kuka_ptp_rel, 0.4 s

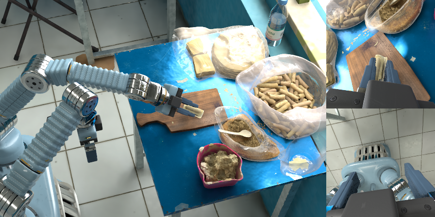R joints -16 6 25 74 -19 113 35, 356 -140 913, 0 0 -100, 0 -100 0, 94. L joints -39 39 -14 64 -30 38 -12, 712 -39 810, 77 -17 -61, -54 -67 -50, 21. Torso joints 211. Camera 322 -993 2286, 17 55 -82, 96 -28 1

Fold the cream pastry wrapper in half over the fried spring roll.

L: PTP_REL {A1 -1.28, A2 -4.80, A3 -0.03, A4 2.92, A5 -0.31, A6 2.09, A7 -0.58}
L: GRIP(32.0)
